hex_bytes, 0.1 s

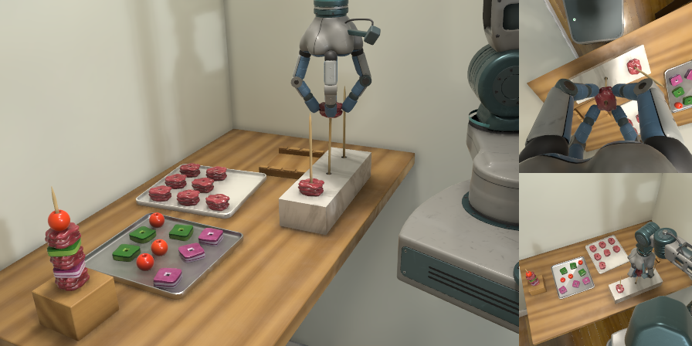R 117 307 1004, 0 100 0, -99 0 13, 39, tips 0 -28 157, 29 0 157, 0 29 157, -27 0 157. Base. Camera 507, -2 40 92, 100 5 0

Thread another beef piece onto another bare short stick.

7F78038D6800800800D98800800800800800800800800800800800800800800800
